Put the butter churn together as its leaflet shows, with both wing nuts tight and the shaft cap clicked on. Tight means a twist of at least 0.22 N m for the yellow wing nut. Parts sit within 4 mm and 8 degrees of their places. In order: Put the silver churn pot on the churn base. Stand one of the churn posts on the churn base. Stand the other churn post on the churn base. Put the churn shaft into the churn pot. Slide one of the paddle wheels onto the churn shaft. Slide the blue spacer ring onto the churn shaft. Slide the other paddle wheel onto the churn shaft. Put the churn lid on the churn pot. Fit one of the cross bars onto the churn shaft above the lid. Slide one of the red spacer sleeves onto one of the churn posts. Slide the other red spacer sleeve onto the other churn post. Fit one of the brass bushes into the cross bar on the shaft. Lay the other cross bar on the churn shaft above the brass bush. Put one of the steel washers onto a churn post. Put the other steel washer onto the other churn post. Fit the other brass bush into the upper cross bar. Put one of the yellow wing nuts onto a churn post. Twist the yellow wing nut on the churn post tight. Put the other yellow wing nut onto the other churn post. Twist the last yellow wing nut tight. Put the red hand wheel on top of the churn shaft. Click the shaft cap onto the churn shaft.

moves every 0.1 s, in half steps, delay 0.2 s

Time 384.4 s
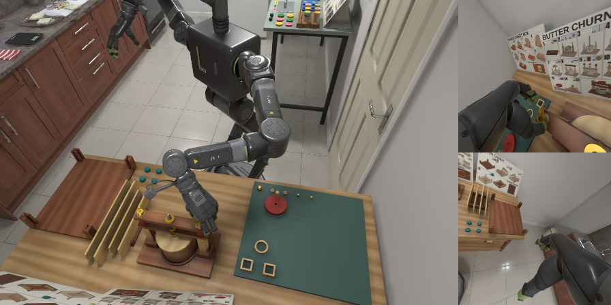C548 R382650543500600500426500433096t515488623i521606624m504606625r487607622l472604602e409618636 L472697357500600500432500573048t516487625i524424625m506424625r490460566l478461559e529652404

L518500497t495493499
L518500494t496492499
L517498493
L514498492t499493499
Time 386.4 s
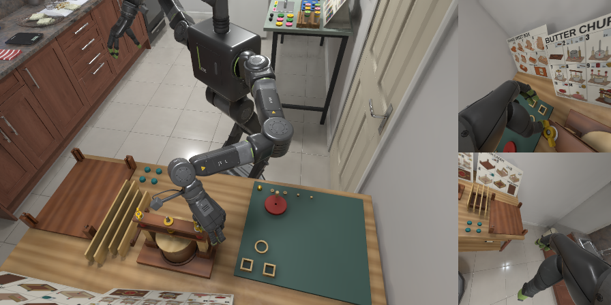C548 R382650543500600500426500433096t515488623i521606624m504606625r487607622l472604602e409618636 L477697349500600501431500573043t514481624i524424625m506424625r490460566l478461559e529652404

L487500495
L485500496t504500500
L484500499
L483500500t504502500
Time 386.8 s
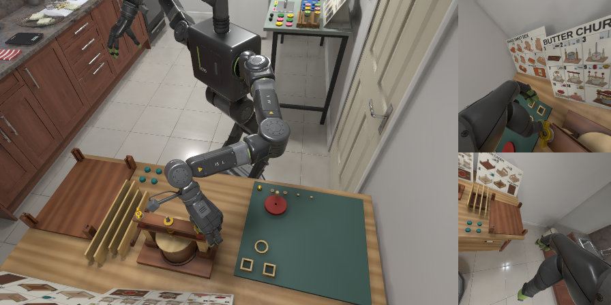C548 R382650543500600500426500433096t515488623i521606624m504606625r487607622l472604602e409618636 L475697348500600500431500573042t514480624i524424625m506424625r490460566l478461559e526652404

L482500503
L483500504t504504500
L483500507t503505500
L484500509t503506500
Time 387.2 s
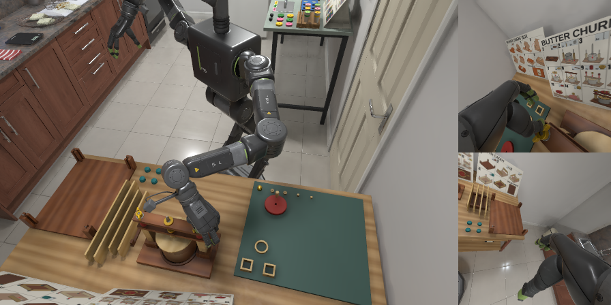C548 R382650542500600500426500433096t515488623i521606624m504606625r487607622l472604602e409618636 L472697348500600500431500573041t516479624i524424625m506424625r490460566l478461559e524652404

L488500511t501505501
L489500513t501505501
L491500511t500505501
L492500513t499505500e500496500
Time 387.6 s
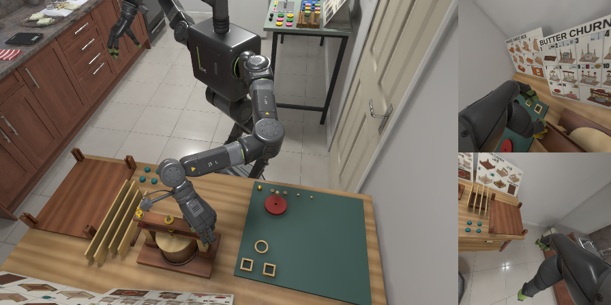C548 R382650542500600500426500433096t515488623i521606624m504606625r487607622l472604602e409618636 L470697350500600500431500573043t518482624i524424625m506424625r490460566l478461559e523652404

L495498513e499494498
L498498514t498504500
L499498513t497503500
L500500514
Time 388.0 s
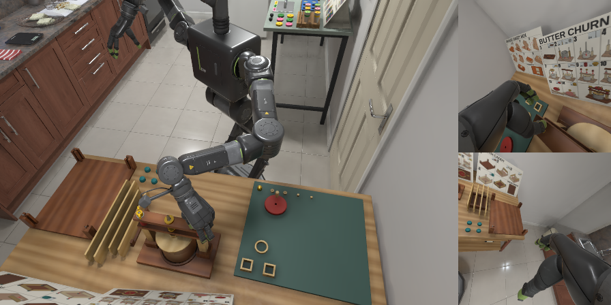C548 R382650542500600500426500433096t515488623i521606624m504606625r487607622l472604602e409618636 L469697352500600500431500573045t517484624i524424625m506424625r490460566l478461559e523652404

L502500513t497502500
L505500514
L506498513
L508498511t497501500
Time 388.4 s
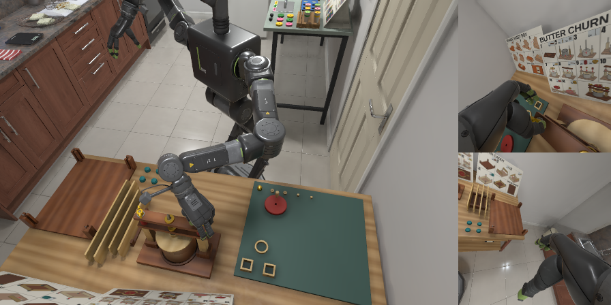C548 R382650542500600500426500433096t515488623i521606624m504606625r487607622l472604602e409618636 L469698354500600500431500572045t516484624i524424625m506424625r490460566l478461559e524652404

L510498510
L511498509t496500500
L514498510t495500500
L516500508t494499500
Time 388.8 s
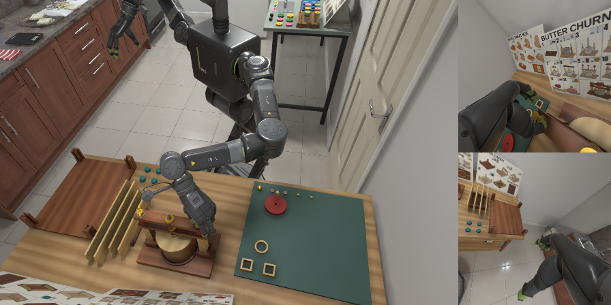C548 R382650542500600500426500433096t515488623i521606624m504606625r487607622l472604602e409618636 L470697356500600500431500572046t517485624i524424625m506424625r490460566l478461559e526652404

L516500506
L517500503t494497500
L518498502t494496500
L519500499t494494499
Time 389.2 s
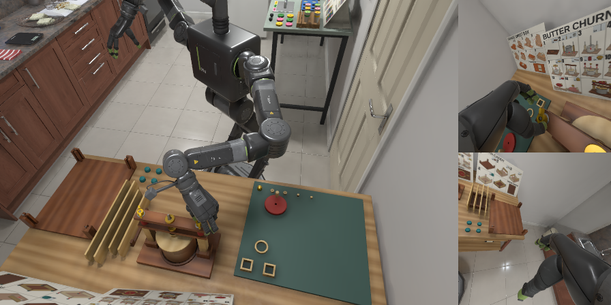C548 R382650543500600500426500433096t515488623i521606624m504606625r487607622l472604602e409618636 L472697357500600500431499572049t516487625i524424625m506424625r490460566l478461559e529652404

L518500494t495493499
L517500493t496492499
L515498497t497492499
L510498503t498493499
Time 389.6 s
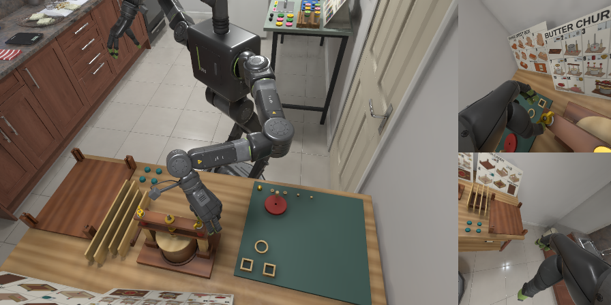C548 R382650543500600500426500433096t515488623i521606624m504606625r487607622l472604602e409618636 L475698357500600501431499572047t512485625i524424625m506424625r490460566l478461559e531652405

L506498508t500494499
L497500507t501495499
L491502504t502497500
L486502500t503499500
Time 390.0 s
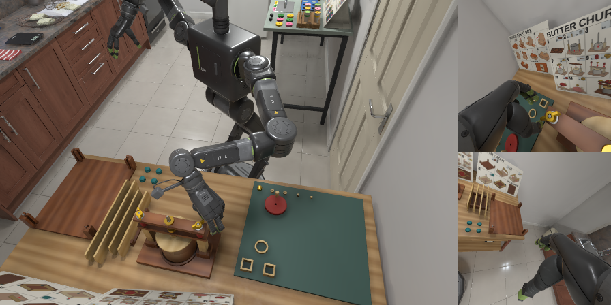C548 R382650543500600500426500433096t515488623i521606624m504606625r487607622l472604602e409618636 L476698358500600500431500573040t511479624i524424625m506424625r490460566l478461559e532652405

L487502499t503501500
L487504499t503501500
L487504499t502503501
L487504499t501503501
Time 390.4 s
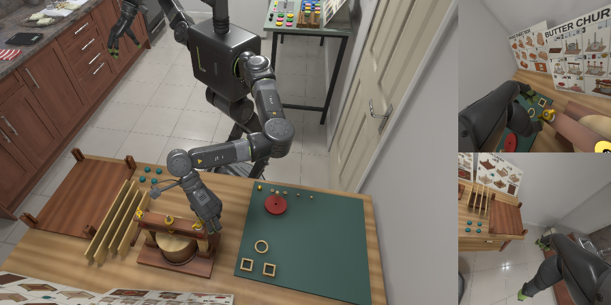C548 R382650542500600500426500433096t515488623i521606624m504606625r487607622l472604602e409618636 L473699358500600500431500573041t514479624i524424625m506424625r490460566l478461559e530653404

L487502499
L488502501t500502500
L488502501t500501500
L488502501
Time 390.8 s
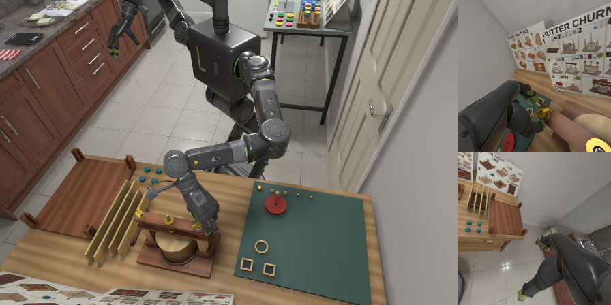C548 R382650542500600500426500433096t515488623i521606624m504606625r487607622l472604602e409618636 L471699358500600500431500572043t515482625i524424625m506424625r490460566l478461559e528653404

L487504499
L487504499
L490502500
hold
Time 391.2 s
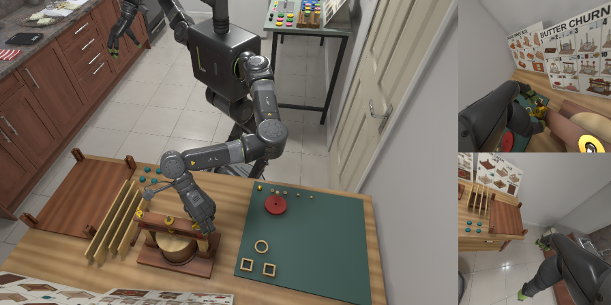C548 R382650543500600500426500433096t515488623i521606624m504606625r487607622l472604602e409618636 L469700358500600500431500572044t515483625i524424625m506424625r490460566l478461559e525654404

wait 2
Lt500496500i500504500m500504500
Lt500494500i500505500m500505500
Li500505500m500505500
Lt500495500i500506500m500505500
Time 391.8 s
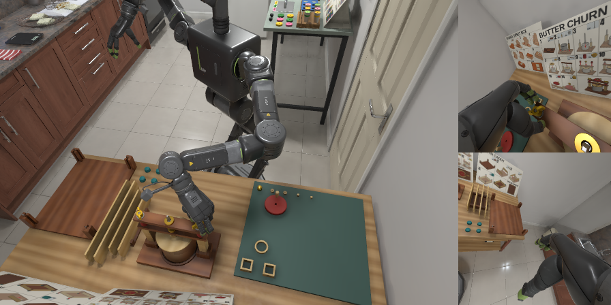C548 R382650542500600500426500433096t515488623i521606624m504606625r487607622l472604602e409618636 L468700358500600500431500573036t515479625i524428625m506428625r490460566l478461559e525654404

Lt500496500i500506500m500505500
Lt500496500i500506500m500505500
Lt500495500i499506500m500505500
Lt500495500i500506500m500505500
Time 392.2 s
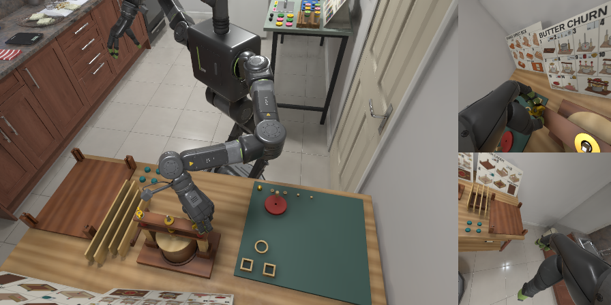C548 R382650542500600500426500433096t515488623i521606624m504606625r487607622l472604602e409618636 L468700358500600500431500573025t515474625i524435626m506433626r490460566l478461559e525654404

Lt500495500i500506500m500505500
Lt500495500i500506500m500505500
Lt500500499i500506500m500505500
Li500506500m500506500
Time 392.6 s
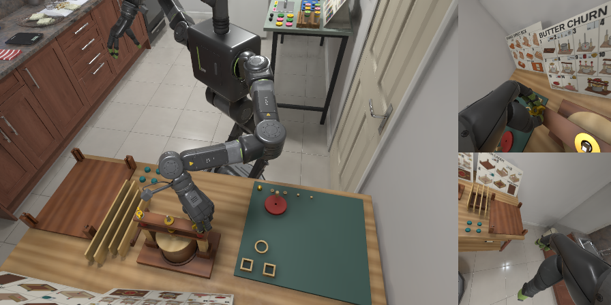C548 R382650543500600500426500433096t515488623i521606624m504606625r487607622l472604602e409618636 L468700358500600500431500573015t515470625i524441626m506439626r490460566l478461559e525654404

Lt500490497i499504498m500504498
Lt502476493i498508496m500508495r500500497l501500498
Lt504465487i497512494m499512493
Lt504466486i497514494m499515492r500500497l501500497
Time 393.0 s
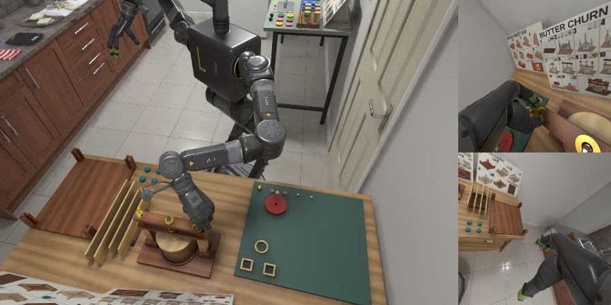C548 R382650542500600500426500433096t515488623i521606624m504606625r487607622l472604602e409618636 L468700358500600500431500573012t515469624i524444625m506440626r490460565l479461559e525654404

Li496516493m499517491r500500497
Lr500500497l500500498
Lr500500497l500500498
Lr500500497l500499498
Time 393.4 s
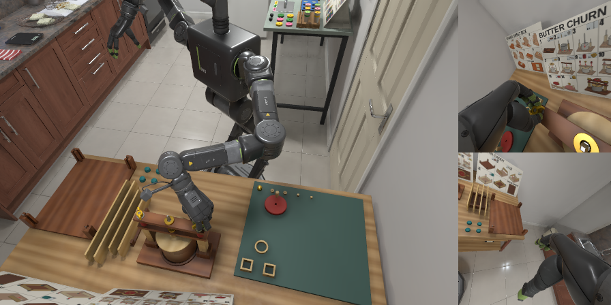C548 R382650543500600500426500433096t515488623i521606624m504606625r487607622l472604602e409618636 L468700358500600500431500573011t515467624i523443625m505440626r490460561l479461556e524654404

hold
Lr500499497l500499498
L503498500500510500500
L503498500500526500500
L502498499500544500500t503469486r499499499l500499498e544490503
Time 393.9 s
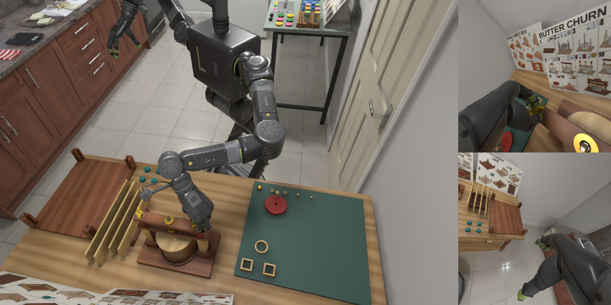C548 R382650542500600500426500433096t515488623i521606624m504606625r487607622l472604602e409618636 L468700358500600500433500574011t515467624i523443625m505440626r490459557l479459553e525654404

L502498499500560500500
L503498500500568500500
L503500500500572500500t501469486r500498499
L502498499501574502500
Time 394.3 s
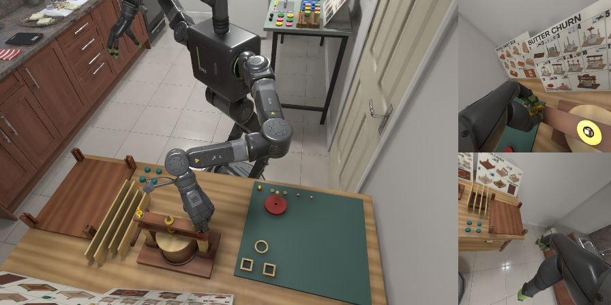C548 R382650543500600500426500433096t515488623i521606624m504606625r487607622l472604602e409618636 L468700358501600500457500590010t517467624i523443625m505441625r490458557l478458551e534653405

L500498500501574502500
L500498500501574502500t497469486m501514492
L500500500500574503500
L498500501500576503500
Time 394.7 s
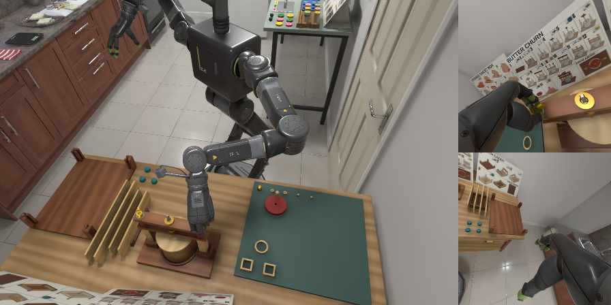C548 R382650543500600500426500433096t515488623i521606624m504606625r487607622l472604602e409618636 L468700358501600500504500600010t520467624i523441626m504442625r490457556l478458551e546652408

L500500500500574500500t495469486i497519492m500511494
L500500500500574500500e534488513
L500500500500574500500t494469486
L500500500501574502500
